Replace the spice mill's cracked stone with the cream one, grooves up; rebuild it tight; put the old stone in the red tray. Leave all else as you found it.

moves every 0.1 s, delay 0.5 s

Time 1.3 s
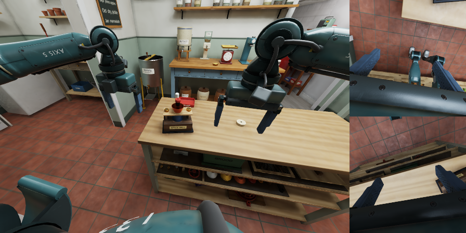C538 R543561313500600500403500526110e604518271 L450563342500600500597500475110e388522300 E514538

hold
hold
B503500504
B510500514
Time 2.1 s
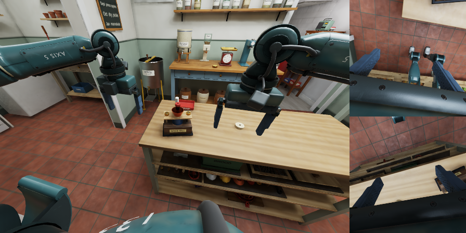C538 R543562313500600500403500526110e604518271 L450564342500600500597500475110e388522300 E514538

B550501570
B550502571
B548501568
B543501561
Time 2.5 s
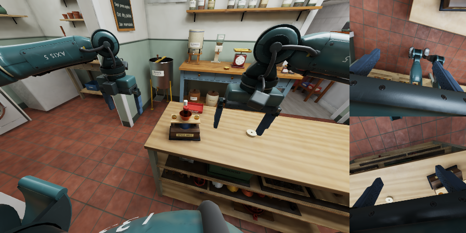C538 R543562313500600500403500526110e604518267 L450564342500600501597500475110e389521301 E514538

B537500552
B527500539
B516500523
hold
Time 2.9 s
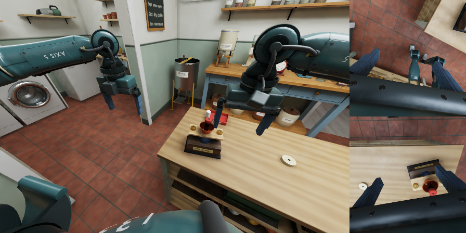C538 R543563313500600500403500526110e604518265 L450564342500600500597500475110e389521300 E514538

hold
hold
hold
hold
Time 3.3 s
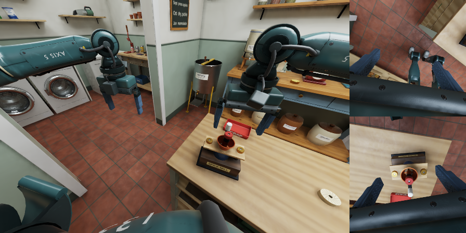C538 R543563313500600499403500526110e604518268 L450564342500600500597500475110e389521300 E514538

hold
hold
E496501
E476505
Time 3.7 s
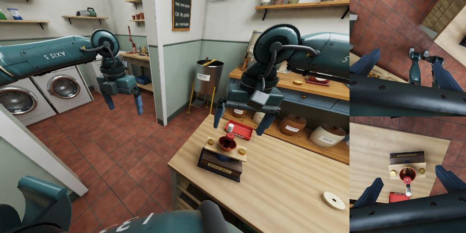C538 R543562313500600500403500526110e604518271 L450564342500600500597500475110e388522300 E514538

E445512
E412519
E391524
E388524
E405520
E438513
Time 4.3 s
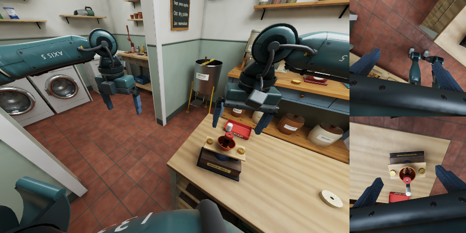C538 R541562314500600500403500523110e603517274 L448564341500600500598500478110e386521298 E513538

hold
hold
hold
hold
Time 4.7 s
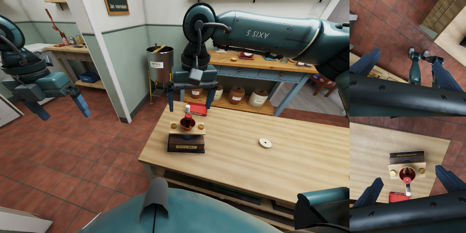C543 R503560326500600500401500483110e576516313 L407562314500600500598500518110e368519250 E490543

hold
hold
R500501501500514500500
R499503503500529500500
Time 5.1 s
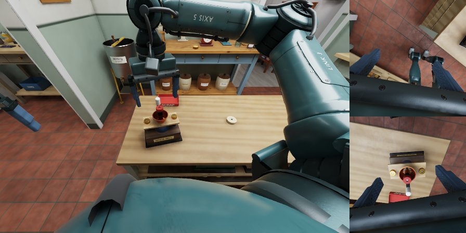C546 R483559326500600500407500463110e557515329 L391561294500600500592500539110e366519223 E477546

R499504505500542500500
R499504506500550500460e501492497
R499504506500554500460
R498505506500555500460
R498505506500555500460
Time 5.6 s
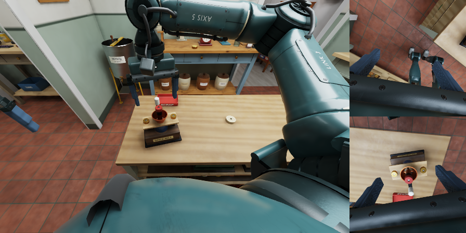C546 R482560326500600500405500470110e556514329 L391561293500600500592500539110e366519222 E477546

R499505506500555500460e500492497
R499505506500554500464e500490496
R499505506500556500500
R498504506500555500500
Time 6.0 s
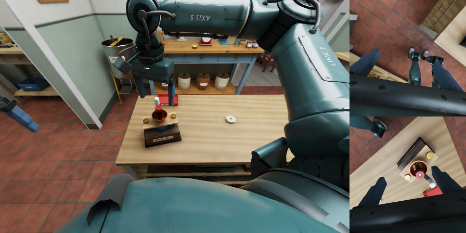C546 R482562329500600500412500547091e556512328 L390561293500600500592500539110e366519222 E477546

R499505506500555500500
R499505506501555500500
R499505506501555500500e497490496
R498504506500555500500e497489495
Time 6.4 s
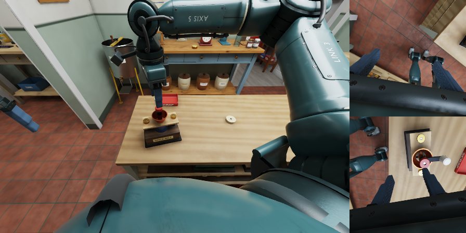C546 R481564331500600500474500597055e556509327 L390561293500600500592500539110e366518222 E477546

R499504506500556500500e496490495
R499505506500555500500
R498505506500555500500
R499505506500555500500
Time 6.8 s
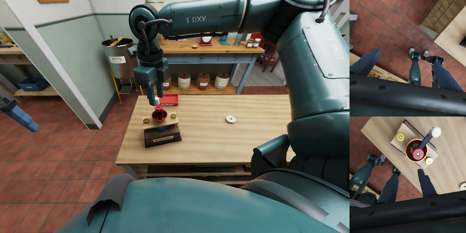C546 R481566334500600500553500585041e555507326 L391561293500600500592500539110e366519222 E477546

R499505506500555500500
R499505506500556500500e493489494
R499505506500555500500
R498504506501555500500
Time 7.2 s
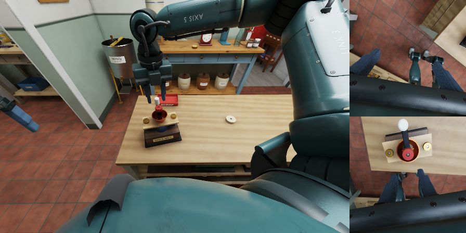C546 R480568336500600500598500519041e553502324 L391561293500600500592500539110e366519222 E477546

R498504505500553500500
R499504505500546500500
R500503504500536500500
R500501502500520500500
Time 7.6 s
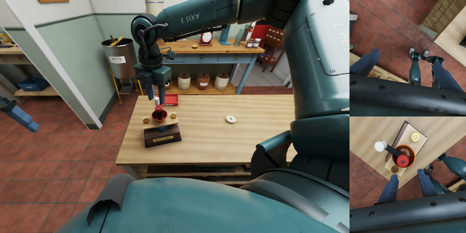C546 R480570339500600500580500440041e551499322 L390561293500600500592500539110e366518222 E477546

R500500501500507500500
hold
hold
R501512501500503500500
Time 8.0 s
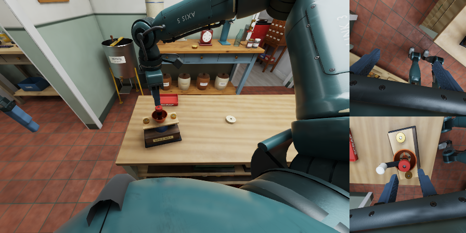C546 R479572341500600500521500402041e547495320 L391561293500600500592500539110e366518222 E477546

R502524503500506500500
R502529504500506500500
R501526503500504500500
R501517501
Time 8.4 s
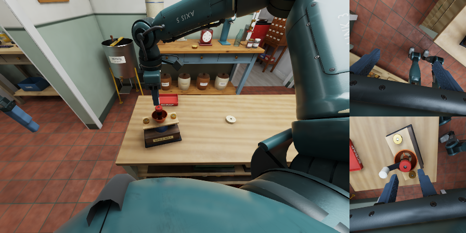C546 R479572342500600500509500400041e547494319 L391561293500600500592500539110e366518222 E477546

R501507501
R500502500
hold
hold
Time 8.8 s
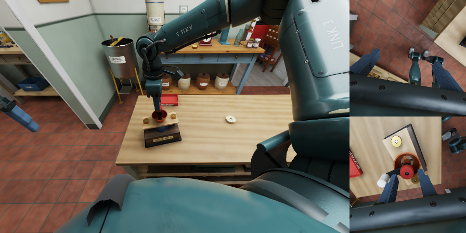C546 R480582343500600500502500400041e545497321 L391561293500600500592500539110e366518222 E477546

R500499500500500500477
hold
hold
hold
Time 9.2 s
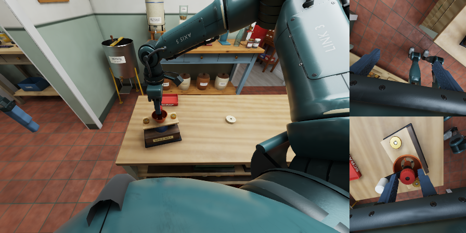C546 R480585343500600500501500400041e545499322 L391561293500600500592500539110e366518222 E477546

hold
hold
hold
hold
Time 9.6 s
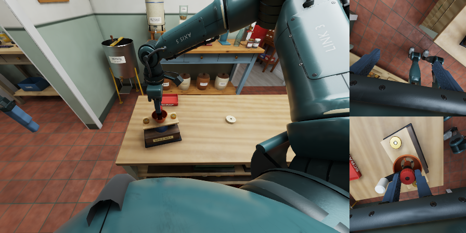C546 R480585343500600500501500400029e545499322 L391561293500600500592500539110e366518222 E477546

hold
R500500499500477500500
R500500499500453500500
R500500499500444500500e506511506
R500500499500444500500
R499500499500444500500
R499500499500443500500
R499500499500444500500
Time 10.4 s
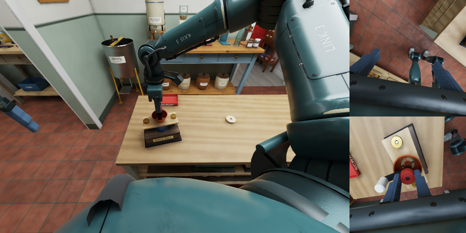C546 R480585343500600500513500401028e545500323 L391561293500600500592500539110e366518222 E477546

R500500499500444500500e504509504
R500500499500443500500
R499500499500443500500
R499500499500444500500
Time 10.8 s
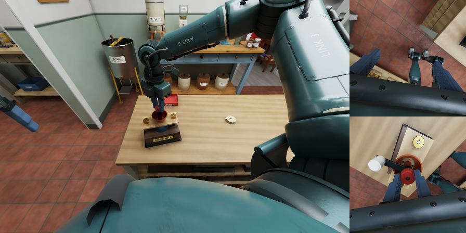C546 R480585343500600500582500443028e548505325 L390561293500600500592500539110e366518222 E477546

R499500499500442500500
R499500499500443500500e502507503
R499500499500443500500
R499500499500444500500
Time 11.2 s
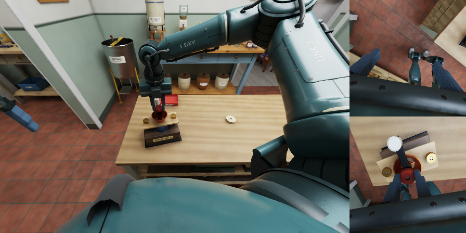C546 R480585343500600500597500522028e550509327 L391561293500600500592500539110e366518222 E477546

R499500499500443500500
R499500499500443500500
R499500499500443500500e501505501
R499499499500443500500
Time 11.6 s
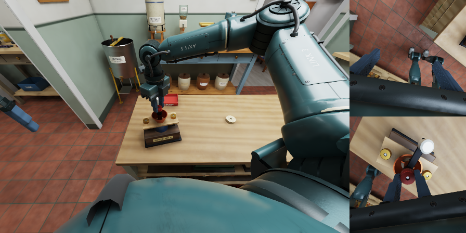C546 R480585343500600500549500587028e552514329 L391561293500600500592500539110e366518222 E477546

R499499499500443500500
R499499499500443500500
R499499499500444500500e501504501
R499499499500443500500
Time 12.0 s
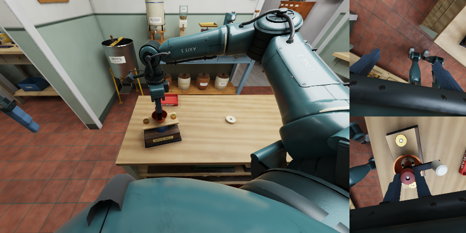C546 R480585343500600500469500595028e552518330 L390562293500600500592500539110e366519222 E477546

R499499499500444500500
R499499499500443500500
R499499499500443500500e501504501
R499499499500443500500
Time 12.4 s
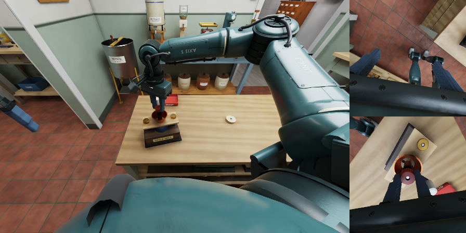C546 R480585343500600500409500541028e553520331 L390561293500600500592500539110e366518222 E477546

R499499499500448500500
R499499499500467500500
hold
hold
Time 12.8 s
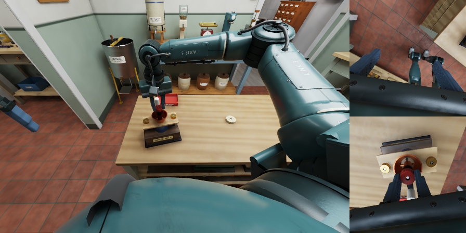C546 R480585343500600500409500460028e553523331 L390561293500600500592500539110e366518222 E477546

hold
R499499499500523500511
R499499499500546500500e500492498
R499500499500555500500
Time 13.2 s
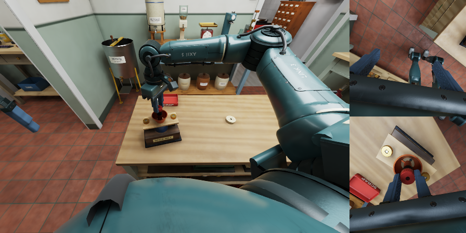C546 R480585343500600500453500412028e553525332 L391562293500600500592500539110e366519222 E477546

R500500500500556500500
R501500501500557500500
R501500501500556500500
R500500500500557500500e499491498
